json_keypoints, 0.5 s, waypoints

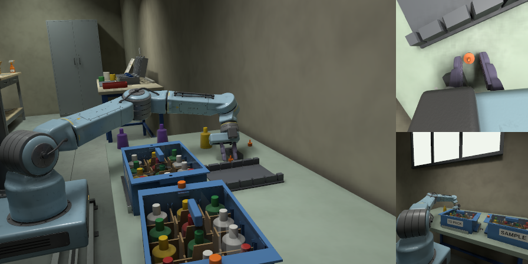R 686 75 19, -9 -53 -84, -98 18 0, 29. Base. Camera 252 -959 401, 28 93 -25, 95 -30 -4
{"arm": {"points": [697.2, 138.1, 120.1, 710.0, 70.6, 18.8, 662.3, 79.2, 18.6]}, "base": [0.0, 0.0, 0.000]}

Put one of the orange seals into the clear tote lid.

{"arm": {"points": [693.6, 140.3, 116.5, 692.2, 74.5, 15.7, 672.5, 78.0, 15.6]}, "base": [0.0, -0.1, 0.000]}
